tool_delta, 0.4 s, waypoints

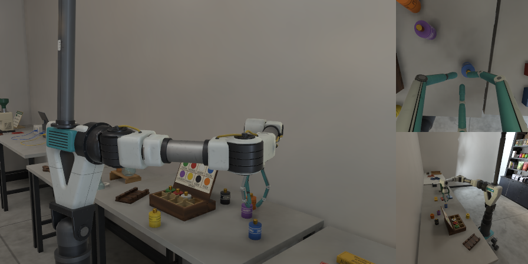R 213 479 1249, 0 100 0, 24 0 -97, 28, tips 0 -20 199, 18 10 200, -18 11 199. Base. Camera 610, 0 16 99, 100 -1 0

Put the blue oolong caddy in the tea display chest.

R513520530500500500499t500500500i499500500m499500500 B500500500
